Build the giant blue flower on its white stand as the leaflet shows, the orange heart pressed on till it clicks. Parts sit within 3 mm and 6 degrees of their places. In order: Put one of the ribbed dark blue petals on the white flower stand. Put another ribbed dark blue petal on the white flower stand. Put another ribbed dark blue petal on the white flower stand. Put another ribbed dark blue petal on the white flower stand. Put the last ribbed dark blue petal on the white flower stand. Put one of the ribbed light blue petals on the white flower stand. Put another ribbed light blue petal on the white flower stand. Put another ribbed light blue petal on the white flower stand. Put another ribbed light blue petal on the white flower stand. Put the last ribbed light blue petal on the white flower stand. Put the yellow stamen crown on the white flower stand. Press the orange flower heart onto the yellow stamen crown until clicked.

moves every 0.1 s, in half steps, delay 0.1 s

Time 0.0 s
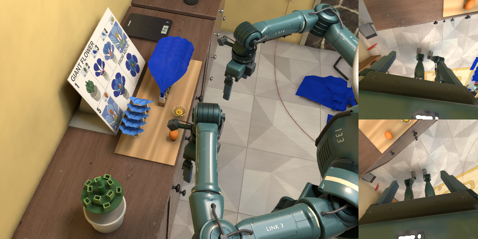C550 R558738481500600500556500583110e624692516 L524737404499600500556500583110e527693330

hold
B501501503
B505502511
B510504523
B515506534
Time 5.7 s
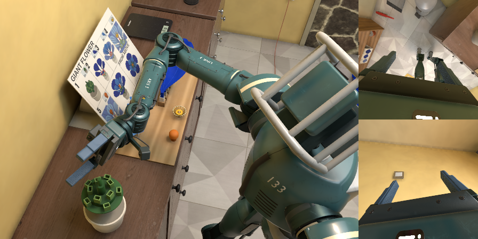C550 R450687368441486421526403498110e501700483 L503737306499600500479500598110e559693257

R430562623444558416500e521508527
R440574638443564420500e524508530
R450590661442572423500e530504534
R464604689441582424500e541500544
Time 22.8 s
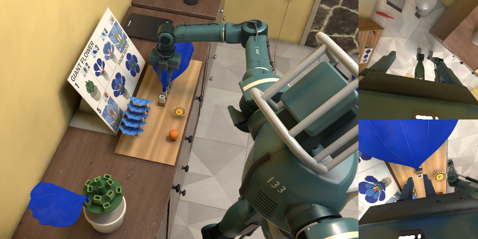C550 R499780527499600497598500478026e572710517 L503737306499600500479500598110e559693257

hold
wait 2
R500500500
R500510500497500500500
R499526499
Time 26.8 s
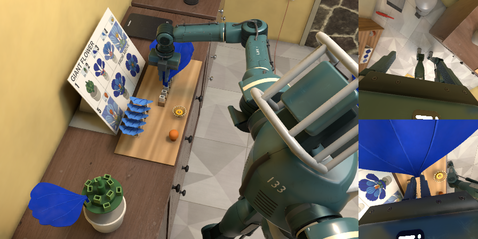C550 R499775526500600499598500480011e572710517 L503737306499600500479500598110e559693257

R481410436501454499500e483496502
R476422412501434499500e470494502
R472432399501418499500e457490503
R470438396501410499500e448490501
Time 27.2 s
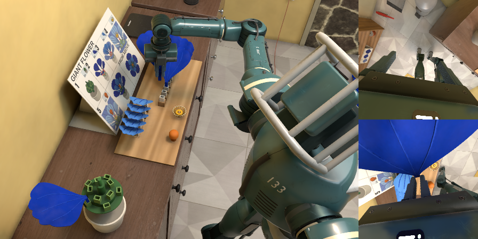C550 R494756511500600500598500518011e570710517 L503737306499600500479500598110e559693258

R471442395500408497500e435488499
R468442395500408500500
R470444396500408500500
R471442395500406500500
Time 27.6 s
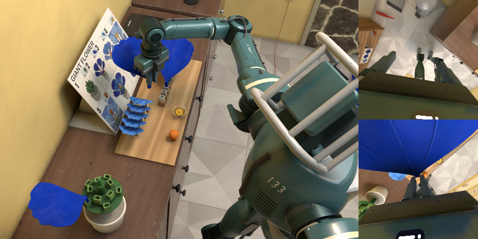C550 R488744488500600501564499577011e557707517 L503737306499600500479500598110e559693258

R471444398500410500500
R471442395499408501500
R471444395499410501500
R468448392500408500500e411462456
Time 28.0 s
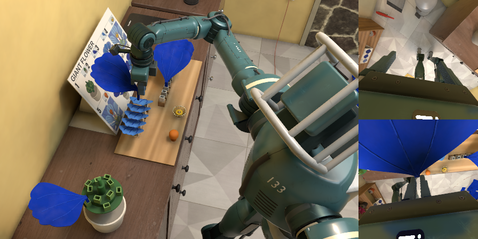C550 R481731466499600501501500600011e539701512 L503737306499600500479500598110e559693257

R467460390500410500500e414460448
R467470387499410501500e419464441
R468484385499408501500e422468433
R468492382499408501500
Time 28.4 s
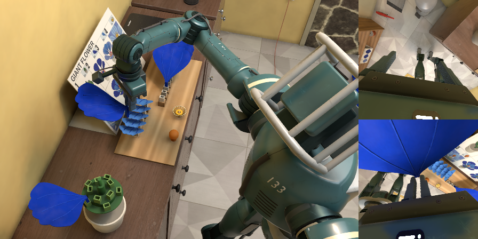C550 R474723442499600500437500578011e519693501 L503737306499600500479500598110e559693257

R466498380499408501500
R466500383499408501500
R468502385499410501500
R468504382499410501500
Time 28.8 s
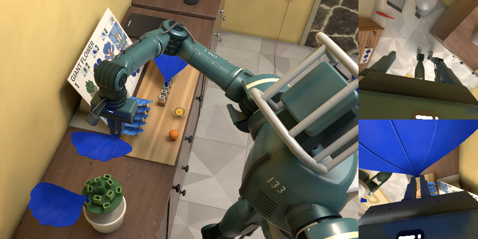C550 R467722416500600499402501520011e503689483 L503737306499600499479500598110e559693258

R466516383499420501500e455498401
R468534392499436501500e465504406
R477564422500458503500
R486590457500478503500
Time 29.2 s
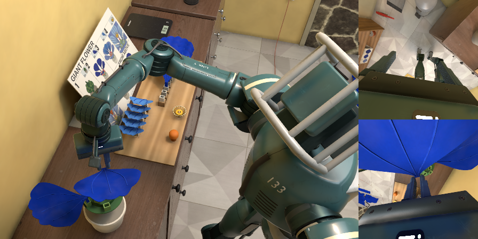C550 R460727392501600499406501466011e493688461 L503737306499600500479500598110e559693257

R491594484499492501500
R496580498
R499564501
R500546500
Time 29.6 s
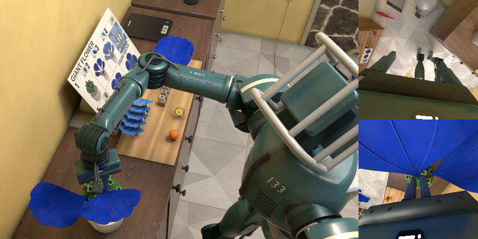C550 R459746389501600499408500460011e490697457 L503737306499600500479500598110e559693258

R499524501
hold
hold
hold
hold
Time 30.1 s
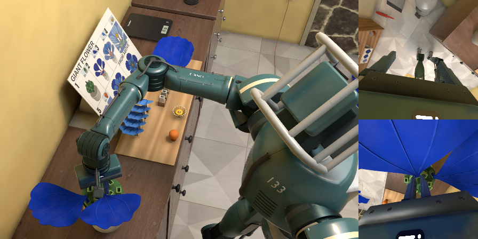C550 R459751389501600498408500460011e490701458 L503737306499600500479500598110e559693258

R500500500
R503504500501500499500e499494496
R503510500504500499500
R501510499
R501512499504500499500
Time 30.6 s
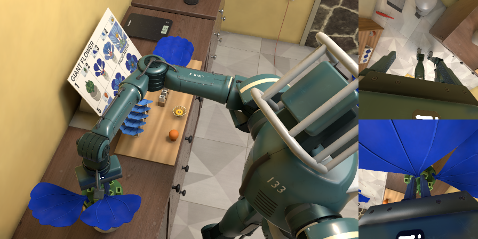C550 R459752389501600500408501460011e490700457 L503737306499600500479500598110e559693257

R500512500
R500512500
R500510500
R500510500
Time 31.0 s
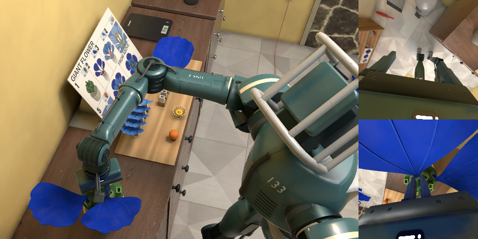C550 R459754389502600502408502460011e490701456 L503737306499600500479500598110e559693257

R500510500
R500510500
R500512500
R500512500
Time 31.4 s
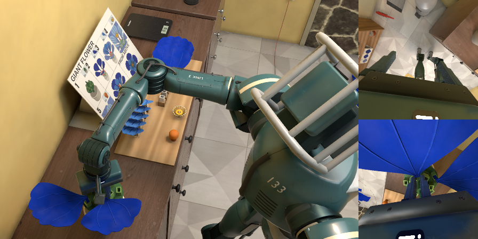C550 R459756389502600502408502460011e490702456 L503737306499600500479500598110e559693257

R500510500
R500510500
R500510500
R500510500500500500508
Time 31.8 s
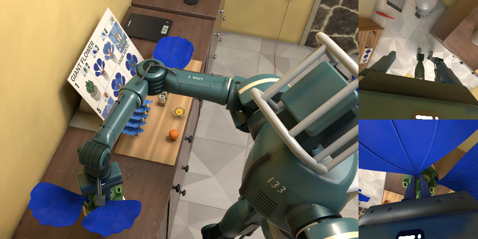C550 R459759389502600502408502460011e490703456 L503737306499600500479500598110e559693257

hold
hold
hold
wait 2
R500482500
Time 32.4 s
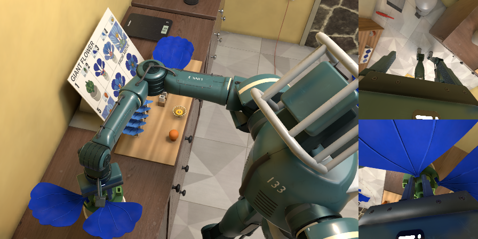C550 R460760389502600502408502460019e490704456 L503737306499600500479500598110e559693257

R499460499
R499440499
R501426501500502500507e503462500
R505414517500510500500e508456515
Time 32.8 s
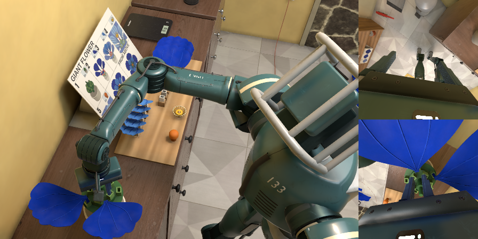C550 R459750389502600502408502460019e490701456 L503737306499600500479500598110e559693257

R510412539500520500500e514456533
R520434573500540500500
R526464602500562500500
R531486617501578499500
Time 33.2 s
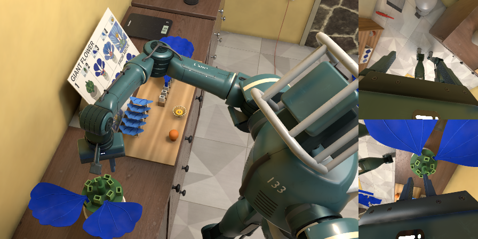C550 R462734400501600501402501483026e493692464 L503737306499600500479500598110e559693257

R534498617500586497500
R534502617501590499500
R534502620501592499500e571504592
R534502620501592499500
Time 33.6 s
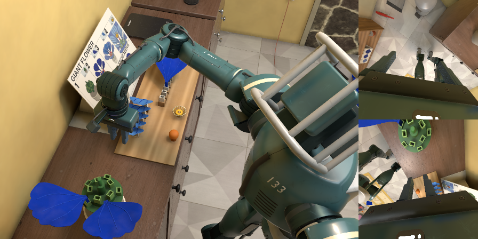C550 R470733425501600501411501545026e504694486 L503737306499600500479500598110e559693257

R534504620500590497500
R532512618500590497500
R532518618501592499500
R531526614501590499500
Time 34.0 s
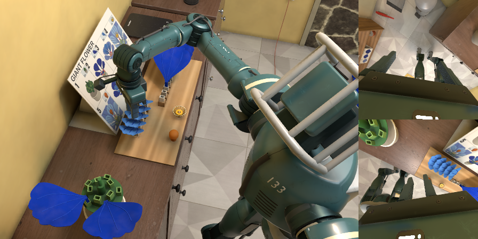C550 R477735451502600499459502591026e522697504 L503737306499600500479500598110e559693257

R531534611500588497500
R531538611500588497500
R533540613500590497500
R531538611501590499500
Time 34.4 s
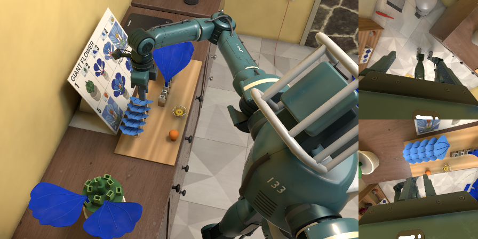C550 R484742475503600498525501597026e543703514 L503737306499600500479500598110e559693257

R530538612501590499500
R530540612500590500500e575518506
R531540611500590500500e564520503
R531540611499590499500
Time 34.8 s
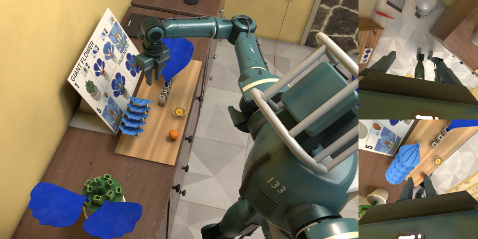C550 R491751499501600497580501560026e561707517 L503737306499600500479500598110e559693257

R530538610499588499500
R530542612500582500500
R529548608500572500500e527508497
R526562589500552500500e517508498
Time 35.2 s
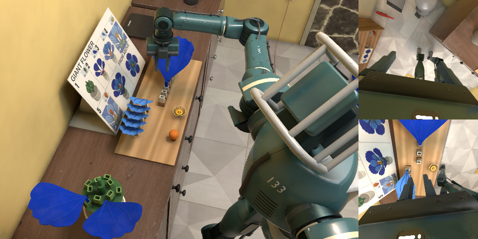C550 R498760523500600496600500500026e571708517 L503737306499600500479500598110e559693257

R517576565501532499500e504506499
R508580536501514499500
R501574513
R499558501501500501500
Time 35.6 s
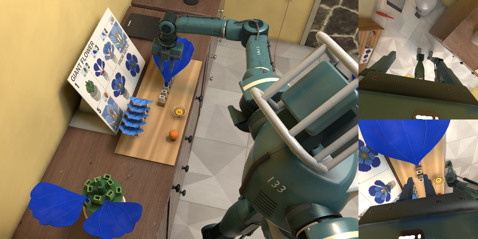C550 R501776535500600495598499478026e573710517 L503737306499600500479500598110e559693257

R499542499
R500522500
R500506500
hold
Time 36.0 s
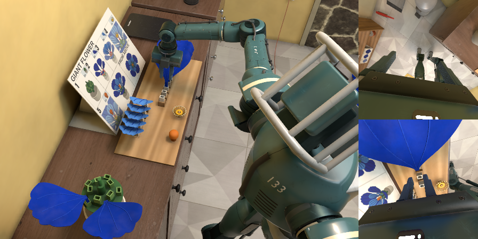C550 R501783535499600496598500478026e571710517 L503737306499600500479500598110e559693257

hold
R500518500
R497536500
R497540500
R497536500
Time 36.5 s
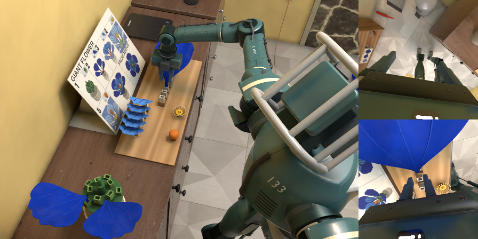C550 R501788535499600496598500478026e570709517 L503737306499600500479500598110e559693257

R500526500
R500516500
R500508500
hold
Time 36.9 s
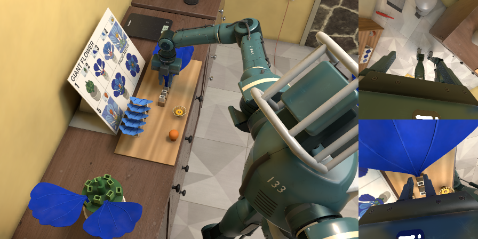C550 R501793535499600496598500478026e567709517 L503737306499600500479500598110e559693257

hold
R500500500499500499496
hold
R500500500500500500496
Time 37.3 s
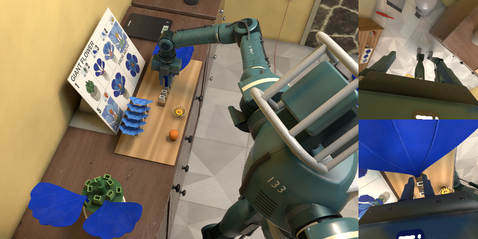C550 R501793535500600495598499478022e567709517 L503737306499600500479500598110e559693257

hold
R500500500500500500496
hold
R500500500500500500496
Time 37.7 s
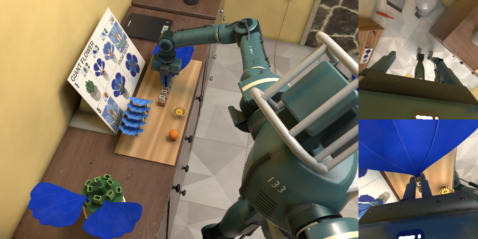C550 R501793535500600495598499478014e567709517 L503737306499600500479500598110e559693257

hold
R500500500500500500497
hold
R500500500501500499500
R499500499504500499500e504506499
R499498499507500499500
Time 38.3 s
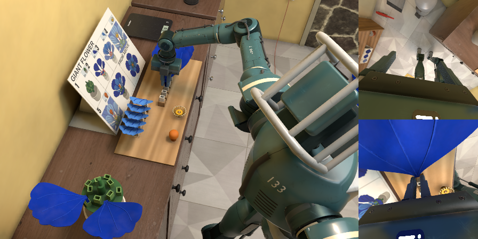C550 R501793535500600496598499478011e567709517 L503737306499600500479500598110e559693257

R499494499506500500500
R499490499
R500486500
R500484500
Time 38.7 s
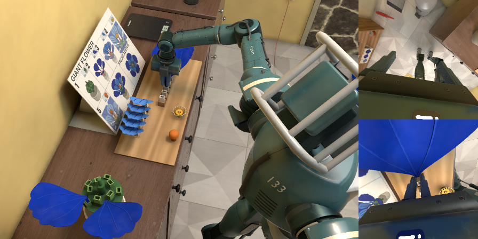C550 R501792535500600499598499478011e568710517 L503737306499600500479500598110e559693257

hold
hold
R500500500
hold
R500496500
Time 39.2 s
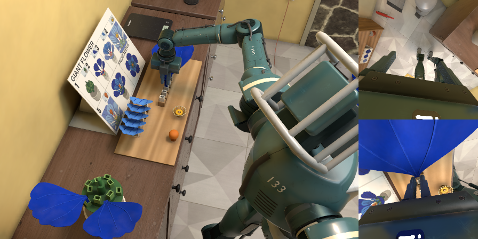C550 R501790535500600499598500478011e569710517 L503737306499600500479500598110e559693257

R500482500
R500464500
R503444500
R502428496501496499500
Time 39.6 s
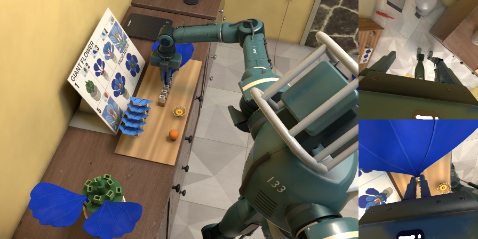C550 R501785535500600499598500478011e570710517 L503737306499600500479500598110e559693257

R497412481501484499500
R491404463500468500500e510502499
R484416439500446500500e500504500
R479430422501424499500e483500502
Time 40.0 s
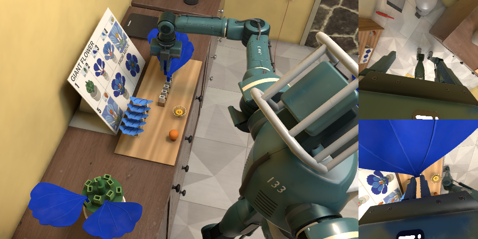C550 R499766529500600500600500495011e573709517 L503737306499600500479500598110e559693257

R477446416501412499500
R478456418500408500500
R478460418500404500500
R478460418500404500500
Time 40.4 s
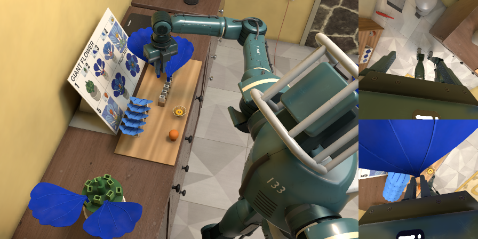C550 R495754512500600501582500558011e570708517 L503737306499600500479500598110e559693258

R479460422501408499500
R479460422500410500500
R480460419500408500500
R480460419500406500500
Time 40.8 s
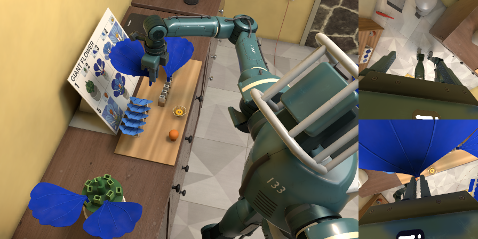C550 R490746495499600501526499597011e562706517 L503737306499600500479500598110e559693258

R480458419500406500500
R480458419500408500500
R478458418500406500500
R478460421500408500500e432482480
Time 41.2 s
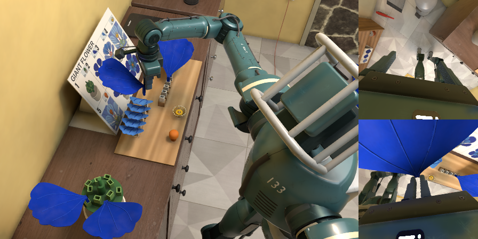C550 R485736477499600500457499591011e549704515 L503737306499600500479500598110e559693258

R480460419500406500500e432476475
R480460419500406500500e436472473
R480464417499406501500
R478468415499408501500
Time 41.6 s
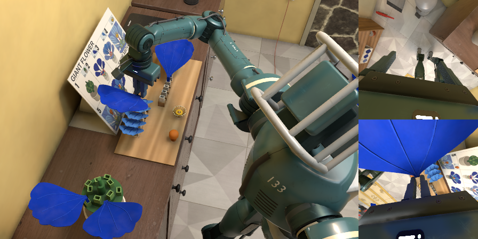C550 R481728460499600500409500541011e534699510 L503737306499600500479500598110e559693257

R478476415500408500500
R478482415500408500500
R477490414500408500500e438480448
R477496411499406501500e441482445
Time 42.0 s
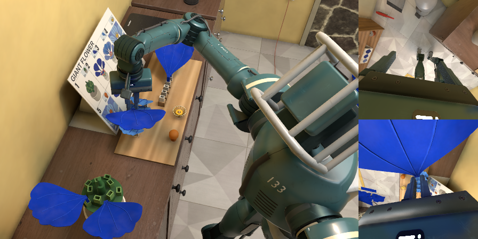C550 R476723442500600499404500474011e519694501 L503737306499600500479500598110e559693257

R479498409499406501500e443488441
R477500411499406501500e445488434
R477500411500406500500e449484430
R476502409500408500500e456478429
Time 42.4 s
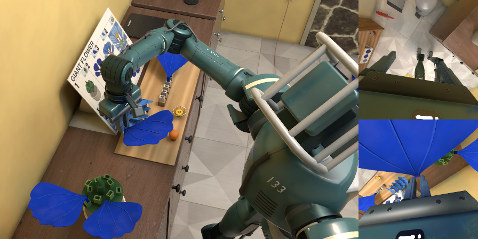C550 R471723422501600499444500417011e506691487 L503737306499600500479500598110e559693257

R475512402499414501500e457484421
R475530402499422501500e458500419
R480564427499446501500
R487592455500472503500
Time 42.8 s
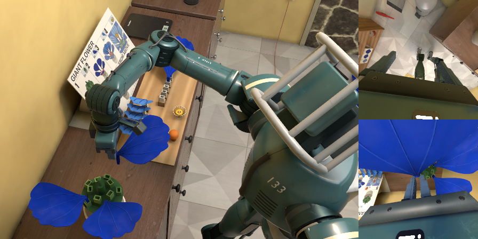C550 R466727402502600500501500400011e496688470 L503736306499600500479500598110e559693258

R494596481499488501500
R499580496
R500564500500500500500
R500548500
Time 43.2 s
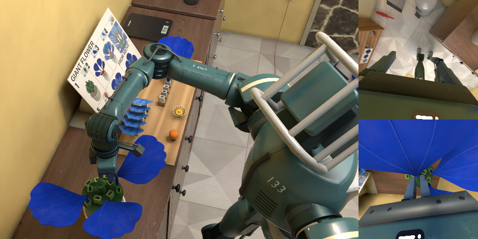C550 R465746398502600500510500400011e493697467 L503737306499600500479500598110e559693257

R499524501
hold
R500500500
hold
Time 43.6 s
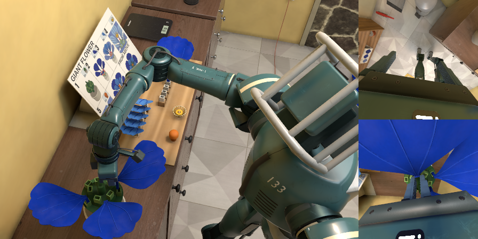C550 R465751398502600500510500400011e493700467 L503737306499600500479500598110e559693257

hold
R501504501501500501500e501490501
R501510501504500502500e499494496
R501510501504500502500
R501510501504500502500
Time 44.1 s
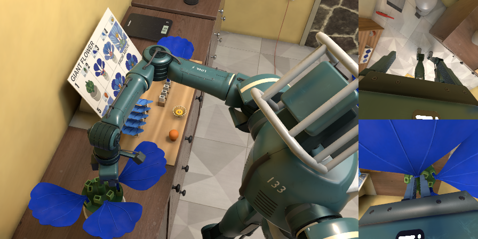C550 R465752398501600502510502400011e493699467 L503737306499600500479500598110e559693257

R501510501
R501512499
R501512499
R500510500
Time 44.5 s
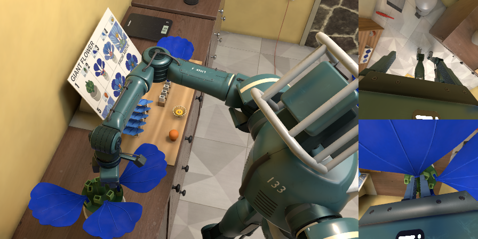C550 R465754398500600503510503401011e493700466 L503737306499600500479500598110e559693257

R500510500
R500510500
R500510500
R500510500
